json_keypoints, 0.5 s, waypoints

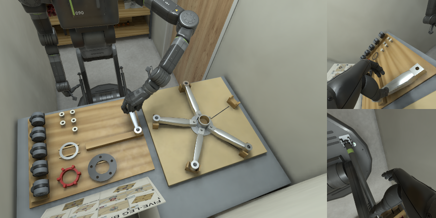R -42 -211 488, -65 53 -54, 3 -69 -72, 96, tips 15 -12 123, 21 106 124, 4 106 125, -12 107 122, -28 104 102. L 501 108 924, 19 -13 -97, -1 99 -14, 38, tips 15 -20 124, 24 -73 125, 6 -73 125, -10 -40 66, -22 -39 60. Base. Camera 1029 0 1776, -49 25 -84, 30 95 11
{"right": {"points": [36.5, -274.8, 552.9, -43.7, -170.7, 530.2, -39.8, -250.7, 446.3], "thumb": [15.1, -12.1, 123.1], "index": [21.1, 105.7, 124.2], "middle": [4.0, 106.4, 125.3], "ring": [-12.5, 106.7, 121.6], "little": [-28.0, 104.4, 102.2]}, "left": {"points": [478.1, 123.6, 1040.4, 500.9, 136.6, 919.8, 501.7, 79.4, 927.7], "thumb": [15.3, -20.4, 124.1], "index": [23.8, -73.2, 125.4], "middle": [6.4, -73.1, 125.1], "ring": [-9.8, -40.3, 65.8], "little": [-21.5, -38.8, 59.8]}, "base": [0.0, 0.0, 0.000]}

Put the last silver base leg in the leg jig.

{"right": {"points": [36.4, -274.7, 552.9, -43.7, -170.6, 530.3, -39.9, -250.5, 446.3], "thumb": [14.9, -12.0, 123.1], "index": [21.1, 105.6, 124.3], "middle": [3.9, 106.3, 125.3], "ring": [-12.6, 106.7, 121.6], "little": [-28.2, 104.3, 102.2]}, "left": {"points": [475.7, 124.6, 978.1, 498.5, 137.2, 857.4, 499.0, 79.2, 865.6], "thumb": [15.5, -20.6, 124.0], "index": [23.8, -72.6, 125.4], "middle": [6.4, -73.0, 125.1], "ring": [-9.8, -40.3, 65.7], "little": [-21.3, -38.7, 59.8]}, "base": [-0.1, 0.1, 0.000]}
